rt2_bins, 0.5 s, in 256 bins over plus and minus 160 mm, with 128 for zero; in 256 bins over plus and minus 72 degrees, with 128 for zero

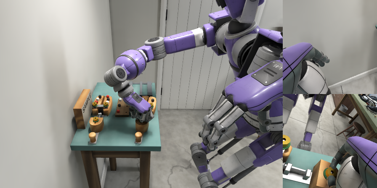R 443 66 46, 0 0 -100, -91 41 0, 5, tips 14 32 106, 18 61 108, 7 44 63, -10 43 56. L 269 440 332, 0 0 -100, -98 -18 0, 96, tips 15 12 123, 21 -106 124, 4 -106 125, -13 -107 122. Base. Camera 438 709 573, 1 -85 -52, -100 -1 0

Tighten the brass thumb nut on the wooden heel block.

0 128 128 130 128 127 144 255 128 128 128 128 128 128 128 128 128 128 128 128 128 128 128 128 128 128 0 128 128 128 128 128 128 128 128 128 128 128 128 128 128 128
